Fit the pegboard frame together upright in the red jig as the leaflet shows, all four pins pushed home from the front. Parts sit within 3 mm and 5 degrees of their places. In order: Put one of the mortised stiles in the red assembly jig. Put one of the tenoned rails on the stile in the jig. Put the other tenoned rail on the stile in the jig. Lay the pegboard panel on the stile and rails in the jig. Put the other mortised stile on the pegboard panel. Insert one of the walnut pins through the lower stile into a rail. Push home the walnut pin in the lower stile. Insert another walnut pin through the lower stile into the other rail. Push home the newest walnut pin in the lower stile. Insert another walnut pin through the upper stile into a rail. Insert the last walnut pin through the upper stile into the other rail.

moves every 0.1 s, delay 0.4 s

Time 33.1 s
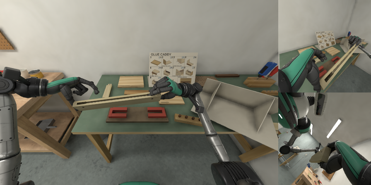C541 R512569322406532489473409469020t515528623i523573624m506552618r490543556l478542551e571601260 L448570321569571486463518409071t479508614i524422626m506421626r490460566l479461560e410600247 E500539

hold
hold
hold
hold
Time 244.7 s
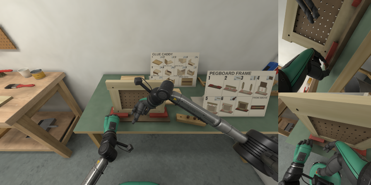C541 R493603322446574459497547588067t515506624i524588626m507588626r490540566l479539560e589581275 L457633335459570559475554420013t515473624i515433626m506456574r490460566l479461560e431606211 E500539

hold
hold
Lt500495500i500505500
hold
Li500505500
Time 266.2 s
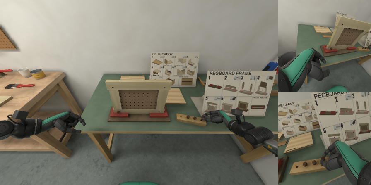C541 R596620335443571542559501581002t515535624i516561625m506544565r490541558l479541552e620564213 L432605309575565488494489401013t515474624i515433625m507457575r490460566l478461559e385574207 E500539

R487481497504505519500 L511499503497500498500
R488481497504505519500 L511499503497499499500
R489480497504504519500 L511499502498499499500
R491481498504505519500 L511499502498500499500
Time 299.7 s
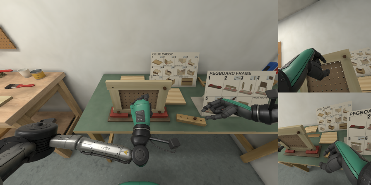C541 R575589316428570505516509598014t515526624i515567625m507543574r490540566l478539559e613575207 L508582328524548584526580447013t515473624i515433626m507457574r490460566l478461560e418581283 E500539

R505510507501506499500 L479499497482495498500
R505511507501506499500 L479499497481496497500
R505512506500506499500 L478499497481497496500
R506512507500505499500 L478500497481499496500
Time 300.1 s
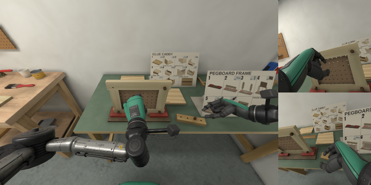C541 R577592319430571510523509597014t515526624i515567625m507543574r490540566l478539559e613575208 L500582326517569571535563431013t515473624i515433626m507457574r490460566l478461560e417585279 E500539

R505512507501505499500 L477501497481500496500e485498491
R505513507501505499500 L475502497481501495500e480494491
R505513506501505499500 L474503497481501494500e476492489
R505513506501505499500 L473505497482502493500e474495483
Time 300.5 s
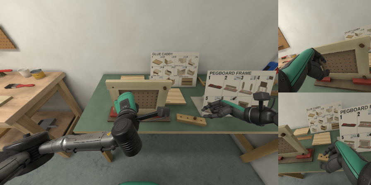C541 R580597322432571516531509595014t515526624i515567625m507543574r490540566l478539559e612575208 L491582324518584551540541418013t515473624i515433626m507457574r490460566l478461560e413585276 E500539

R505513506501505499500 L473505497482504491500e472496477
R505514506501505499500 L471508496483505490500
R504513506501505499500 L469509495485506489500
R504512506501505499500 L467510494486507488500
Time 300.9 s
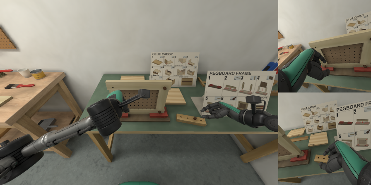C541 R582602325434572522538507592014t515526624i515567625m507543574r490540566l478539559e611577208 L481584322525593527541515410013t515473624i515433626m507457574r490460566l478461560e404583271 E500539

R504513506501505499500 L465511493488508487500e468489450
R504514506501505499500 L463514493491508485500e472488442
R504513506501505499500 L462516492494509484500e480491437
R504513506501505499500 L460517492498510484500e495503437
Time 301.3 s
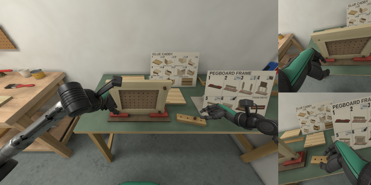C541 R584608328436572527544505590014t515526624i515567625m507543574r490540566l478539559e610579208 L470587319540592503534488407013t515473624i515433626m507457574r490460566l478461560e390580257 E500539

R504513506501504499500 L458518491501510484500e510514440
R504514506502504499500 L456521490505509485500e520520443
R504513506502505499500 L456522489510508487500
R503514506502505499500 L457524489513508489500
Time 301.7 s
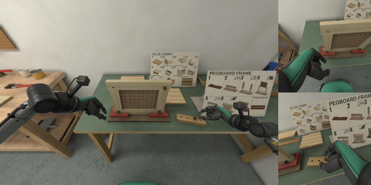C541 R586613331439572532550504586014t515526624i515567625m507543574r490540566l478539559e608582209 L456593315557581486518472406013t515473624i515433626m507457574r490460566l478461560e383578233 E500539

R503512507501504499500 L460522489515507492500
R502509505501503500500 L473515493511505495500
L489506497
hold
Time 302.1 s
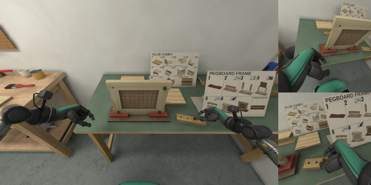C541 R588619334442572538555501583014t515526624i515567625m507543574r490540566l478539559e605586210 L439601311571569485500479402013t515473624i515433626m507457574r490460566l478461560e392586212 E500539

hold
hold
hold
R499507501
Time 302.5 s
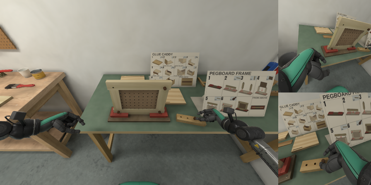C541 R588622336443572541558500581014t515526624i515567625m507543574r490540566l478539559e604587211 L429606309575566490494491401013t515473624i515433626m507457574r490460566l478461560e396588207 E500539

R498514503
R498516503
R499513502
R500508500 L500500500
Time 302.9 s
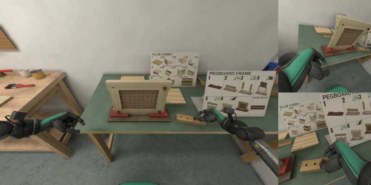C541 R588623336443572541558500581014t515526624i515567625m507543574r490540566l478539559e603588211 L430606309574566489494491401013t515473624i515433626m507457574r490460566l478461560e396588207 E500539

R500503500
hold
hold
Rt500504500i500495500
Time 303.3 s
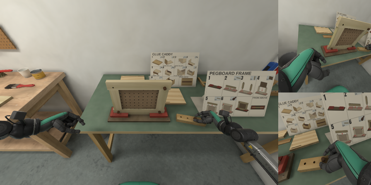C541 R588628337443572541558500581014t515526624i515567625m507543574r490540566l478539559e602589212 L430606309574566489494491401013t515473624i515433626m507457574r490460566l478461560e396588207 E500539

hold
Rt500504500i501495500
Rt500504500i501495500
Ri501495500
Rt500503500i500495500
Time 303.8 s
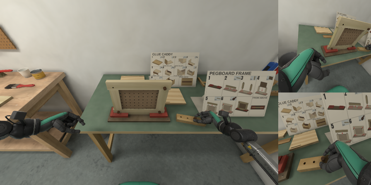C541 R588628337443572541558500581010t515529624i515564625m507543574r490540566l478539559e602589212 L430606309574566489494491401013t515473624i515433626m507457574r490460566l478461560e396588207 E500539

Rt500501499i500498499
Rt501506498i501494498m500500498r500500498l501500499
Rt501509497i501492497m500500497r500500497l501500497
Rm500500497
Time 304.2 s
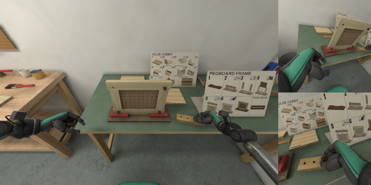C541 R588628337443572541558500581005t515532624i516559626m507543574r490540566l478539559e602589212 L430606309574566489494491401013t515473624i515433626m507457574r490460566l478461560e396588207 E500539

Rm500500497r500500497l501500497
Rm500500497r500500497
Rm500500497l500500498
Rm500500497r500500497l500500498
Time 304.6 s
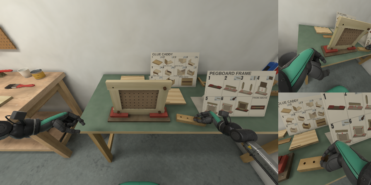C541 R588628337443572541558500581004t515533624i516559625m507544571r490540563l479540557e602589212 L430606309574566489494491401013t515473624i515433626m507457574r490460566l478461560e396588207 E500539

hold
R500492500m500500497r500501497l500501498
R499477499500500501500
R496471498500501506500m500500497r500501498l500501498
R490477495499503513500
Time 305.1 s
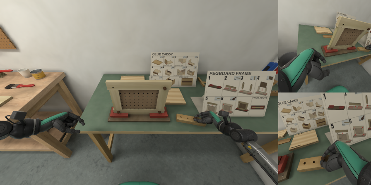C541 R588628337443572541558500581004t515533624i516559625m507544567r490540559l479540554e602589212 L430606309574566489494491401013t515473624i515433626m507457574r490460566l478461560e396588207 E500539

R486487493499504518500
R485490492499504520500m500501498r499501499l500501499e489507490
R485491492499504520500e488507490
R484491492499504520500
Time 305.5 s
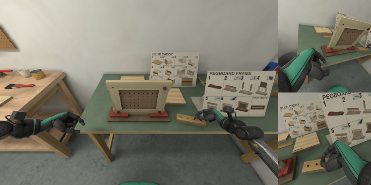C541 R586619336438567542560505580004t515533624i516559625m507544564r490541557l479541552e603588211 L430606309574566489494491401013t515473624i515433626m507457574r490460566l478461560e396588207 E500539

R484492492499504520500r500502499
R484492492498504520500
R484492492498504519500
R484492492497503519500
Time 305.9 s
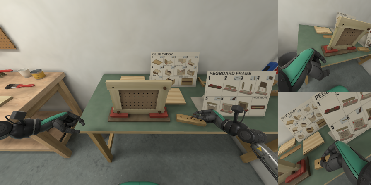C541 R579615332425548545560523576004t515533624i516559625m507545562r490542556l478542551e599590207 L430606309574566489494491401013t515473624i515433626m507457574r490460566l478461560e396588207 E500539

R484492493497503520500
R484492493497503520500
R483493493497503520500
R483492493496503519500
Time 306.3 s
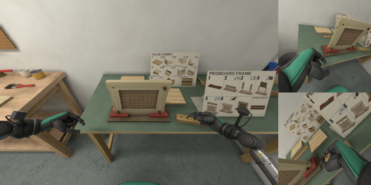C541 R572611329417528548556541572004t515533624i516559625m507545562r490543556l478542551e594592203 L430606309574566489494491401013t515473624i515433626m507457574r490460566l478461560e396588207 E500539

R483492493496503519500
R483492493495503520500
R482492494495502520500e484506494
R482493494495502519500
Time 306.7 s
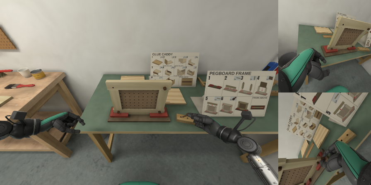C541 R565607327414506551545558568004t515533624i516559625m507545562r490543556l478542551e589594200 L430606309574566489494491401013t515473624i515433626m507457574r490460566l478461560e396588207 E500539

R483493494495502519500
R483493494495502519500
R483493494495501519500
R482492495494501520500
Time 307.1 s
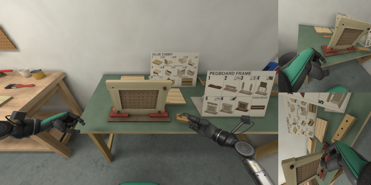C541 R558603324418486555529573562004t515533624i516559625m507545562r490543556l478542551e583596197 L430606309574566489494491401013t515473624i515433626m507457574r490460566l478461560e396588207 E500539

R482492495494501519500t500507499
R482493495493501519500
R482494495493500519500
R482493496493500519500
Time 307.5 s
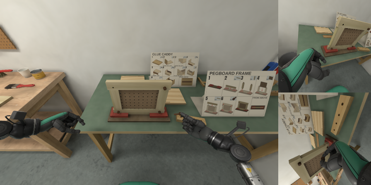C541 R551599322425469559509583555004t515533624i516559625m507545562r490543556l478542551e577597195 L430606309574566489494491401013t515473624i515433626m507457574r490460566l478461560e396588207 E500539

R482493496493500518500
R482493496493500518500e497499496
R482493497493500519500e503498497
R482493497492500519500
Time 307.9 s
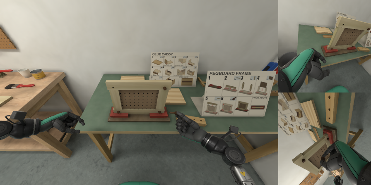C541 R544596320436456563486587547004t515533624i516559625m507545562r490543556l478542551e573598193 L430606309574566489494491401013t515473624i515433626m507457574r490460566l478461560e396588207 E500539

R482493497491499518500
R481493497492499518500
R481493498492499518500e504499500
R482494498491498518500e508498501
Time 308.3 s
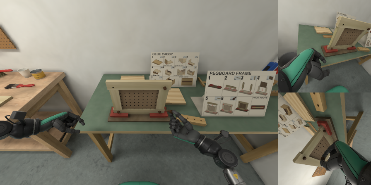C541 R537593319449447568463585538004t515533624i516559625m507545562r490543556l478542551e572597191 L430605309574566489494491401013t515473624i515433626m507457574r490460566l478461560e396588207 E500539

R483494498491498517500e503500501
R482494498491498518500
R481494499491498518500
R481493499491497517500
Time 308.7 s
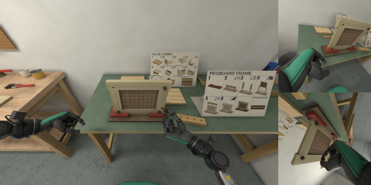C541 R530590318462445574442577527004t515533624i516559625m507545562r490543556l478542551e572597191 L430605309574566489494491401013t515473624i515433626m507457574r490460566l478461560e396588207 E500539

R482493500490497517500
R483493500490497517500e503503506
R483494500490497517500e509502508
R483494500490496517500e505503508
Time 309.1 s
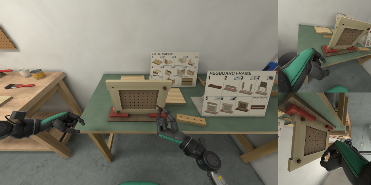C541 R523588318474446580424562517004t515533624i516559625m507545562r490543556l478542551e569598192 L430605309574566489494491401013t515473624i515433626m507457574r490460566l478461560e396588207 E500539

R482494501490496517500e498504507
R482494502490496517500e493506507
R482494502490496516500t502508498
R483494502489496516500
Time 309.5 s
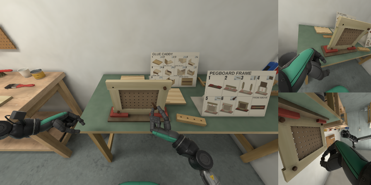C541 R516586318482453586410543505004t515533624i516559625m507545562r490543556l478542551e570599194 L430605309574566489494491401013t515473624i515433626m507457574r490460566l478461560e396588207 E500539

R483494502489496516500
R483495503489495516500e502505513
R483495503489495516500e508505516
R484495503489495516500e506505516
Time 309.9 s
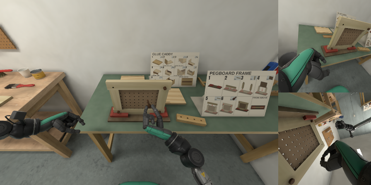C541 R510583320488463592402521496004t515533624i516559625m507545562r490543556l478542551e568601197 L430605309574566489494491401013t515473624i515433626m507457574r490460566l478461560e396588207 E500539

R484495503489494516500e498506513
R483495504489494516500e493506512
R483495505489494515500e492506512
R483495505488494515500
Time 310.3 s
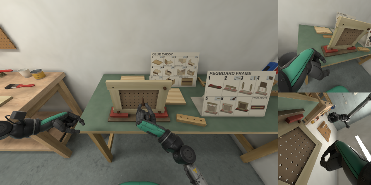C541 R503582321489475596401497488004t515533624i516559625m507545562r490543556l478542551e569603203 L430606309574566489494491401013t515473624i515433626m507457574r490460566l478461560e396588207 E500539

R484495505488494515500e498505516
R484495505488494515500e503505519
R485496505488493514500e504504520
R485496506488493514500e500504518
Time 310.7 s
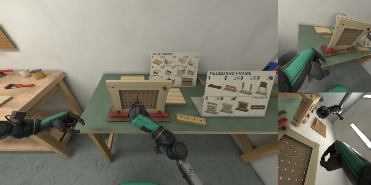C541 R496581323485487598405473482004t515533624i516559625m507545562r490543556l478542551e566606208 L430605309574566489494491401013t515473624i515433626m507457574r490460566l478461560e396588207 E500539

R484496506488493514500e495504516
R484496506488493514500e492504515
R484496506488493514500e497503518
R485496507487492514500e504502524
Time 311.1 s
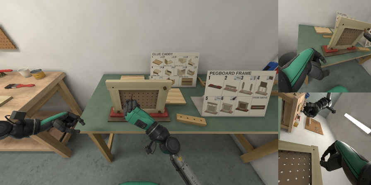C541 R489579325477500597415451480004t515533624i516559625m507545562r490543556l478542551e567608216 L430605309574566489494491401013t515473624i515433626m507457574r490460566l478461560e396588207 E500539

R485497508487492514500e503501524
R485497508487492513500e498501520
R484497508487492513500e493501517
R484496507487492513500e494501518
